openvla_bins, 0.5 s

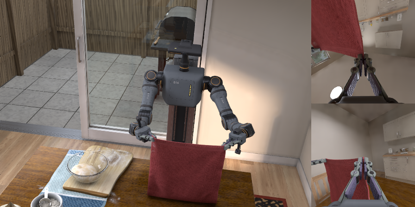R -12 177 1749, 45 14 -88, -86 35 -38, 2. L 344 213 1707, -66 30 -69, 75 20 -63, 2. Camera 1376, 4 -89 -46

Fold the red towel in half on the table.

122 169 117 132 132 138 0 122 169 117 120 124 121 0
